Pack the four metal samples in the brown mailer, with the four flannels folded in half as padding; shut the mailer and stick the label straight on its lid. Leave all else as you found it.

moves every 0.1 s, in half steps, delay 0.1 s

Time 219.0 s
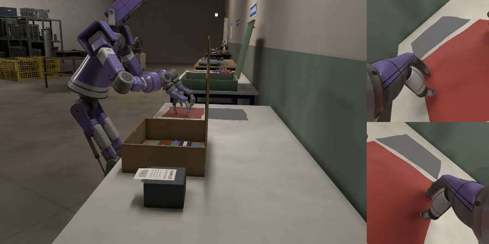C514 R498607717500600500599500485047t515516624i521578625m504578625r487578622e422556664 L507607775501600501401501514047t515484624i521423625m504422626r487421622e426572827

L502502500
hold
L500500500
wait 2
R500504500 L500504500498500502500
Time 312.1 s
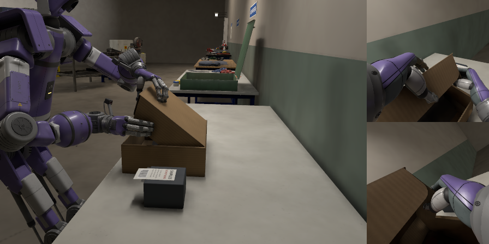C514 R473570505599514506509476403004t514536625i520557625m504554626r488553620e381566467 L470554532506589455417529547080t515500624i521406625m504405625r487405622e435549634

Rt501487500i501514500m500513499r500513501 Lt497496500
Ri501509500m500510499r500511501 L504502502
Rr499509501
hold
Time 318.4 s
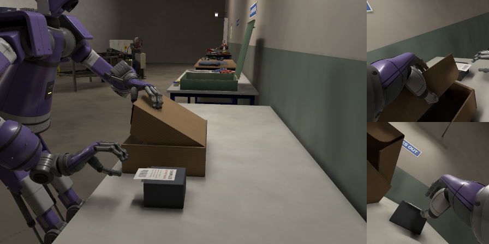C514 R456588464591540493540409497042t515518625i521575625m504575625r487575622e364534441 L466563532520586454423543547081t515501624i521406625m504405625r487405622e427557637

L498514502500500494500t497497501
L498514502500500494500
L498512502500500494500
L498512502502500494500
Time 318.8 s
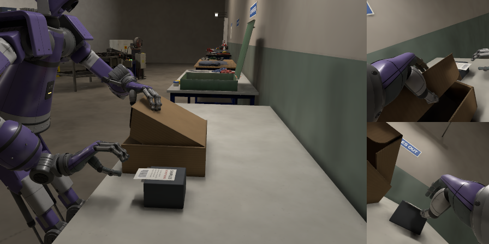C514 R456588464591540493540409497042t515518625i521575625m504575625r487575622e364534441 L465565532523585453424546546081t515501624i521405625m504405625r487405622e425559638

L498514500502500494500e494502504
L500514500
L500512502500500496500
L500514502502500494500
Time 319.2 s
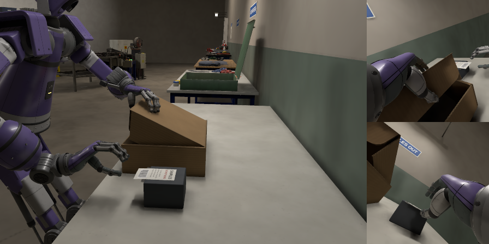C514 R456588464591540493540409497042t515518625i521575625m504575625r487575622e364534442 L464567532526585454426548547081t515501625i521405625m504405625r487405622e423560639

L500516502502500494500
L498516502502500494500t497497500
L500514502
L500514502502502496500
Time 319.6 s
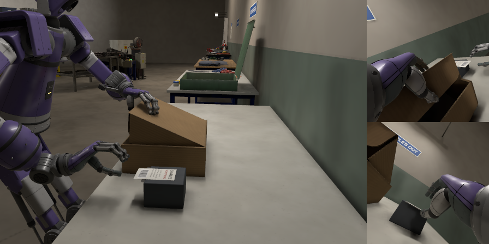C514 R456588464591540493540409497042t515518625i521575625m504575625r487575622e364534441 L463569532529584454428551547081t515501625i521405625m504405625r487405622e421561639

L500514502502502496500m500501500
L500514502502500496500
L500514502502500496500i500502501
L500514502
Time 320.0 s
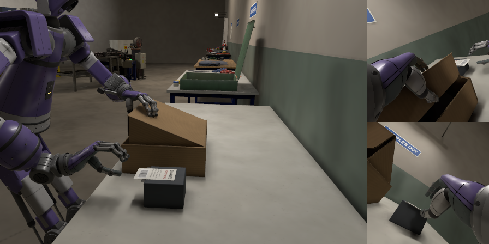C514 R456588464591540493540409497042t515518625i521575625m504575625r487575622e364534441 L462572532531583454429552547081t515501625i521405625m504405625r487405622e419562639

L500514504504502500500
L500514504508502499500t498497500i500502500r500502500
L500514504508502501500t499494500i500504500m500502500r500505500
L500512502508502503500t499492501
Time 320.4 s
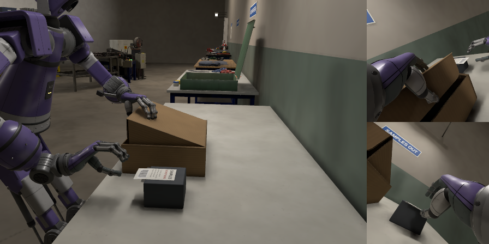C514 R456588464591540493540409497042t515518625i521575625m504575625r487575622e364534441 L462574533532584456430552549082t516501625i521404626m504405625r487405622e418563640

L500512502513502507500m500503500
L500510504513502509500i500504501r500501500
L500508504511502509500i500505501m500504500
L500506504509502507500t497494500
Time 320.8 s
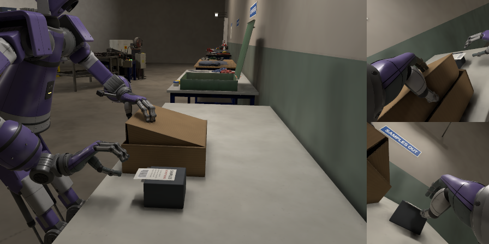C514 R456588464591540493540409497042t515518625i521575625m504575625r487575622e364534442 L461576533528588461429546553080t517499625i521405625m504405625r487409622e421562639

hold
Lt496494500
L502504502
Lt496495500m500503500
L502504502504500502500t496497500i500503500m500502500
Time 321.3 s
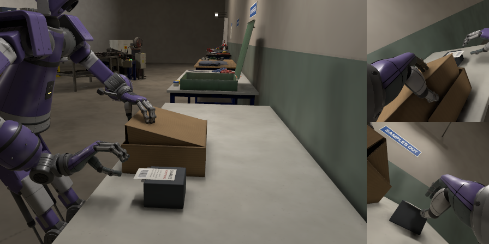C514 R456588464591540493540409497042t515518625i521575625m504575625r487575622e364534442 L461577533525590463428543555079t517499625i521405625m504405625r487409622e422561638

L500506502506502506500t496498500
L500508504511502507500t496498500i500502500
L500508504513502509500t497498500
L500508504515502511500
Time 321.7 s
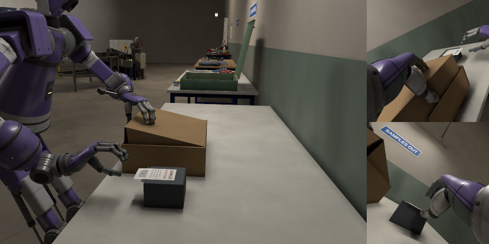C514 R456588464591540493540409497042t515518625i521575625m504575625r487575622e364534442 L460577534522592467427537558082t517501625i521405625m504404625r487409622e424560638

L500510502517504515500t497497500
L500508502517504515500t499497500e529478486
L500508500515502513500t499498500e527480484
L498508500515502513500
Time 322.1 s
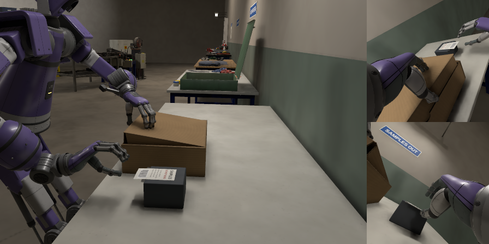C514 R456588464591540493540409497042t515518625i521575625m504575625r487575622e364534442 L459580535511597479425522563080t516500624i521406625m505404625r488409622e430555634

L498508500517502513500m499502500
L500508498517500513500m500503500
L500510498515500515500m500502500r500496500
L500508498515502515500t500501500i500499500
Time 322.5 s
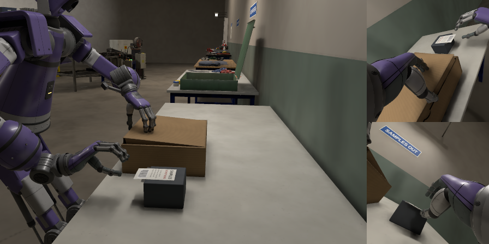C514 R456588464591540493540409497042t515518625i521575625m504575625r487575622e364534441 L459581535503599490425509565079t515499624i521407625m504405625r488409622e433553630

L502508498515502513500
L502510498515500513500t500502500m500501501
L502508496515500511500t500501500
Lm499502501
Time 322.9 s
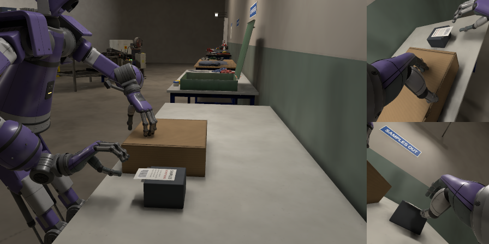C514 R456588464591541493540409497042t515518625i521575625m504575625r487575622e364534441 L459583535493600501425494566080t515500624i521406625m504404625r487405622e437551625

L500502500502500502500
hold
L500500500
Lm500503500
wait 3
Rt500502500i500499500r500499500
R506502500t500506500i500495500m500495500r500494500 Lm501500500
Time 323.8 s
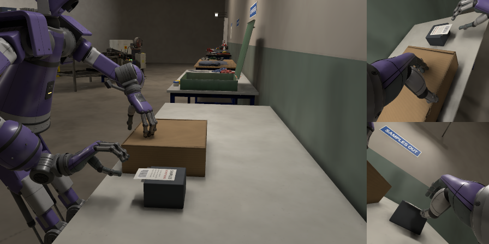C514 R456588464591540493540409497042t515518625i521575625m504575625r487575622e364534441 L459583535491600503425491566079t515501624i521406625m504407625r487405622e438550623

R514506499
R522508500i500495500m500495500 Lm500499500
R526510500t500503500i500498500m501500500
R528512500t501509498i500495499m500498499
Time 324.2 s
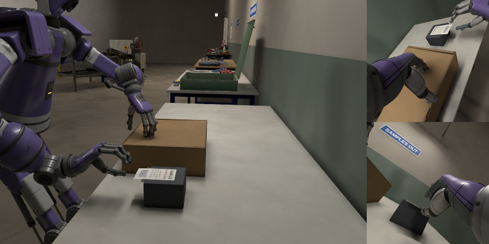C514 R459589464591540493540409497031t515524625i521570625m504570625r487570622e365536442 L459583535491600503425491566080t515501624i521406625m504407625r487405622e438550623

R526512498t500501500i500499500m500499500 Lm500499500
R528510498t500498500
R528510500
R520508500i500501500
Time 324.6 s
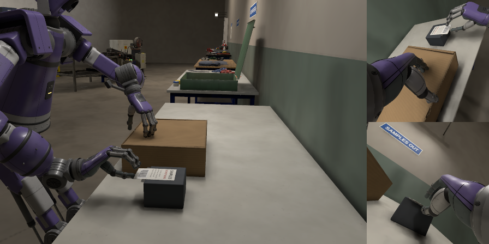C514 R466592463591540493540409497028t515525624i521568625m504569625r487569622e369541445 L459583535491600503425491566080t515501624i521406625m504406625r487405622e438550623

R512504499
R506502500
hold
hold
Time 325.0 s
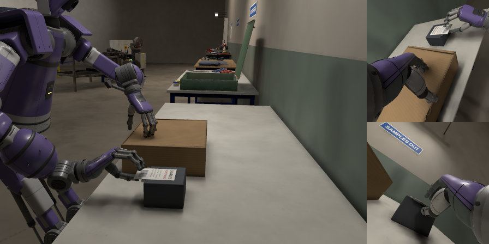C514 R468593463591540493540409497030t515524624i521569625m504569625r487569622e370542445 L459583535491600503425491566080t515501624i521406625m504406625r487405622e438550623

Rt500503500i500497500m500498500r500496500
Rt500505500i500495500m500495500r500494500
Rt500505500r500494500
Rt500505500i500495500m500495500r500494500
Rt500504500i500495500m500495500r500494500
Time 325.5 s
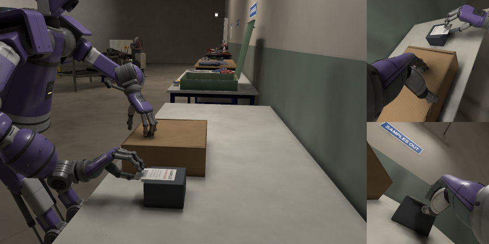C514 R468593464591540493540409497019t515530624i521563625m504564625r487563622e369542445 L459583535491600503425491566080t515501624i521406625m504406625r487405622e438550623

Rt500504500i500495500m500495500r500494500
Rt500504500i500495500m500495500r500494500
Rt500504500i500495500m500495500r500494500
Rt500504500i500495500m500495500r500494500
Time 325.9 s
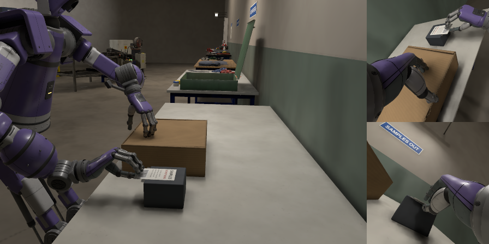C514 R468593463591540493540409497008t515534624i521557626m504558625r487555622e369542445 L459583535491600503425491566080t515501624i521406625m504406625r487405622e438550623

Rt500505500i500494500m500495500
Rt500505500i500494500m500495500
Rt500505500m500495500
Rt500505500i500498499
